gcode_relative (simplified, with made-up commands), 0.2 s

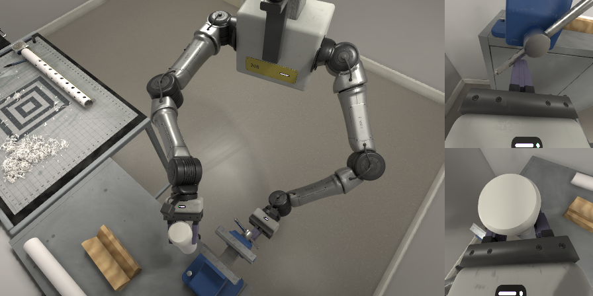R 793 11 243, 79 33 -51, 39 -92 0, 48. L 672 159 -5, 96 -29 0, -29 -95 -5, 0. Base. Camera 889 203 978, -45 -25 -86, -43 90 -4

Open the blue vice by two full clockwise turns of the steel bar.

T1 G91 G1 X0.0 Y0.0 Z0.0 A0.0 B0.0 C0.0 S37.7
T2 G91 G1 X5.3 Y19.8 Z25.3 A0.0 B0.0 C0.0 S1.0
M100 (base) 0.0 0.1 0.1
